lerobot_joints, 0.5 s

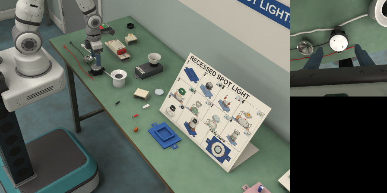R joints 15 16 146 -1 18 0, 344 -79 88, 0 0 -100, -26 -97 0, 73. Torso joints 506. Camera -342 -1278 1086, 48 56 -67, 78 -62 4
{"j1.pos": 15.5, "j2.pos": 15.7, "j3.pos": 146.2, "j4.pos": -0.6, "j5.pos": 18.3, "j6.pos": 0.2, "grip.pos": 66, "t1.pos": 506.2}

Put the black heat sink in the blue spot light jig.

{"j1.pos": 15.5, "j2.pos": 24.8, "j3.pos": 146.5, "j4.pos": -1.2, "j5.pos": 8.9, "j6.pos": 0.8, "grip.pos": 66, "t1.pos": 506.2}
